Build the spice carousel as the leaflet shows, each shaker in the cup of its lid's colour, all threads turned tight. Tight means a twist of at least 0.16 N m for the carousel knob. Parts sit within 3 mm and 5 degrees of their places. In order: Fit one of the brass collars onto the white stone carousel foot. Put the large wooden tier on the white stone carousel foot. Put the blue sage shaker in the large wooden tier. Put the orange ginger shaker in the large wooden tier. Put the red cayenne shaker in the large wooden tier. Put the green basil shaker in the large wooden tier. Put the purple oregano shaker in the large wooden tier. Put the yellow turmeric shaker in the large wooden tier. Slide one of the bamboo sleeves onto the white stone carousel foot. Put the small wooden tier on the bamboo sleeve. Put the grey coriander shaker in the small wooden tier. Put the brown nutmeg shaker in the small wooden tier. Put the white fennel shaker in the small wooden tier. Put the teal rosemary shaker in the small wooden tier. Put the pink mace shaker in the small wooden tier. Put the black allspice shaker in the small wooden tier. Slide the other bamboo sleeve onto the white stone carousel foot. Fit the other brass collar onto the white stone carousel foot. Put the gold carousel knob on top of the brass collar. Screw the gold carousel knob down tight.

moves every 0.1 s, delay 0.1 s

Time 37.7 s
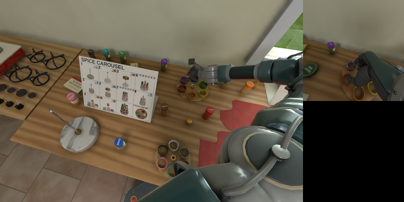C558 R551654390459590516537500593022t515521624i515573625m506543574r490540566l479539559e599558307 E471557

R512511500500505500500e502515494
R512511500500505500500e501515495
R512511500500505500500e501516494
R513511500500505500500e501516494
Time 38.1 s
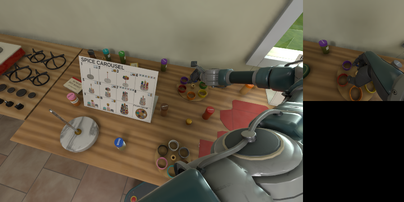C558 R556659391460590519544500590022t515521624i515573625m506543574r490540566l479539559e600564305 E471557

R513515500501505500500e500521493
R513520501501505500500e498529491
R512521500500505499500e497529490
R507515499e497523492
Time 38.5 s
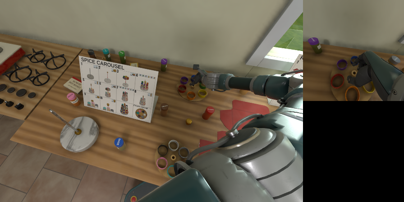C558 R562666392462590522550500587022t515521624i515573625m506543574r490540566l479539559e600573302 E471557

R502507499
R500502499
hold
hold
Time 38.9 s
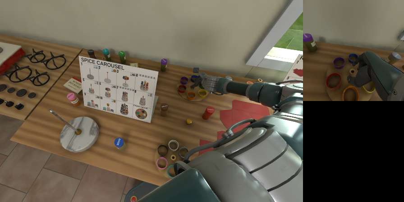C558 R564671392463590523552500585022t515521624i515573625m506543574r490540566l479539559e600579300 E471557

hold
hold
hold
R500498499
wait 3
R503505500
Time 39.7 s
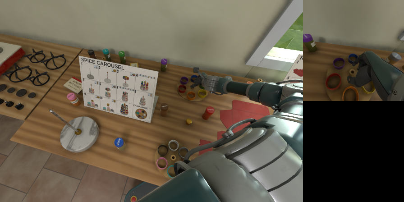C558 R564671392463590523552500585022t515521624i515573625m506543574r490540566l479539559e600579300 E471557

R507511502t500502500i500498500
R506514501t500504500i500496500
R503513500t500504500i500496500
R501511499t500504500i500495500e495515496
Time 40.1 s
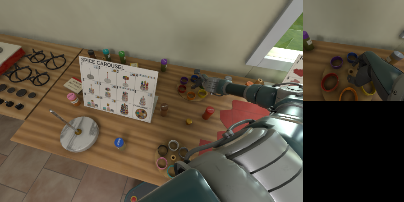C558 R566676393463590523552500585018t515524624i515571625m506543574r490540566l479539559e598582300 E471557

R500508498t500503500i500495500e496514496
Rt500503500i500495500
Rt500503500i500495500
Rt500503500i500495500
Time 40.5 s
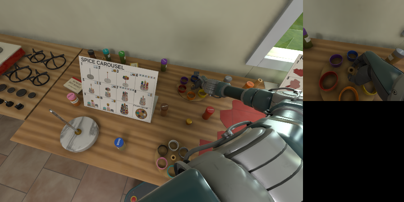C558 R566678393463590523552500585012t515527624i516566625m506543574r490540566l479539559e597586299 E471557

Rt500499500i500495500
Rt500505499i500494498m500500499r500500499
Rt501512497i502489496m500500497r500500497l500500498
Rt501519494i502485494
Rt501518495m500500497r500500497l501500497
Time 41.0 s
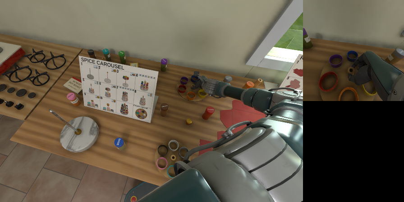C558 R567678393463590523552500585010t515528624i516562625m506543573r490540565l479539558e597586299 E471557

Ri502485495m500500497r500500497
R499494499m500500497r500500497l501501497
R499490499m500500497r500500497
R500489499
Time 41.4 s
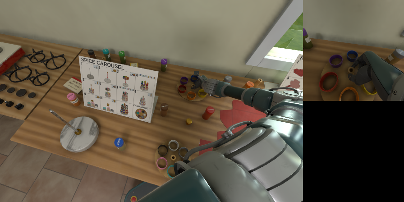C558 R566677393463590523552500585009t514529624i515563625m506544569r490540561l479540555e597586299 E471557

R499490498t503517495m500500497r500501497l500500498
R497480498500499501500
R494467497501497501500m500500497r500501498l500501498
R489456496502493502500
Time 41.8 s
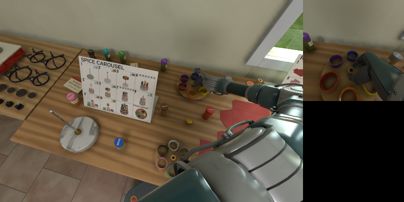C558 R566671393462590523551500586009t515529624i515563625m506544566r490541558l479540553e599581299 E471557

R482450494502489503500t502517495m500501498r499501498l500501499
R477447494502486504500
R476448493501485504500
R476449494501485505500m500501499r500502499l500501499
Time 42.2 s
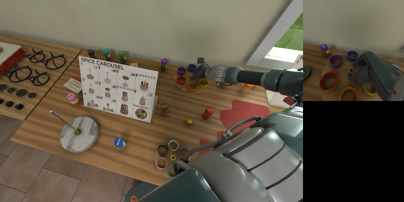C558 R558650391455587518537500593010t515529624i515563625m506545564r490542556l479541551e604564299 E471557

R476450494501485505500
R477454493501486504500
R478458493501488503500
R475461492501488503500
